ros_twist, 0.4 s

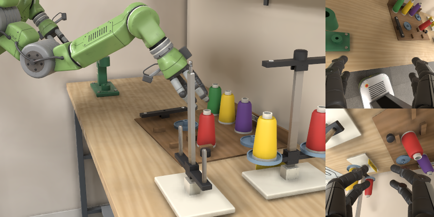R 476 -528 193, 51 -30 -81, 51 86 0, 44, tips 18 -30 146, 18 30 147, -18 30 147, -18 -29 147. L 333 187 211, 45 -47 -76, -32 -88 35, 126, tips 18 74 147, 18 -74 147, -18 -74 147, -18 74 147. Base. Camera -117 -1440 516, 45 84 -31, 88 -47 -1

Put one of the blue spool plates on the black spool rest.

right_twist: {linear: {x: 0.090, y: 0.212, z: -0.073}, angular: {x: 0.00, y: 0.03, z: 0.29}}
right_gripper: {position: 0.044}
right_thumb: {thumb_x: 0.000, thumb_y: 0.000, thumb_z: 0.000}
right_index: {index_x: 0.000, index_y: 0.000, index_z: 0.000}
right_middle: {middle_x: 0.000, middle_y: 0.000, middle_z: 0.000}
right_ring: {ring_x: 0.000, ring_y: 0.000, ring_z: 0.000}
left_twist: {linear: {x: 0.000, y: 0.000, z: 0.000}, angular: {x: 0.00, y: 0.00, z: 0.00}}
left_gripper: {position: 0.126}
left_thumb: {thumb_x: 0.000, thumb_y: 0.000, thumb_z: 0.000}
left_index: {index_x: 0.000, index_y: 0.000, index_z: 0.000}
left_middle: {middle_x: 0.000, middle_y: 0.000, middle_z: 0.000}
left_ring: {ring_x: 0.000, ring_y: 0.000, ring_z: 0.000}
cmd_vel: {linear: {x: 0.000, y: 0.000}, angular: {z: 0.000}}
